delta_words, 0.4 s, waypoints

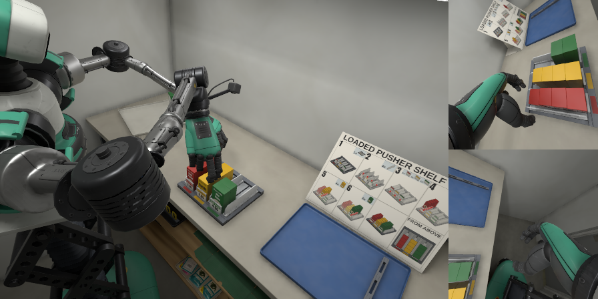R -14 439 508, -2 99 17, 34 16 -93, 51, tips 15 14 124, 24 80 126, 6 80 125, -10 40 66, -22 39 60. L -19 612 836, -2 100 6, -98 -3 20, 68, tips 15 -5 124, 24 -88 125, 6 -88 126, -10 -40 66, -21 -39 60. Base. Camera 772, 4 60 80, 100 -6 0

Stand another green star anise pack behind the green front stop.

R right 0 close 1t500500500i500501500m500501500r500500500l500500499 L left 45 down 2 away 112 tipnear 2 ccw 25 tipright 1 open 1t500500500i500500500m500500500l500500500 B500500500
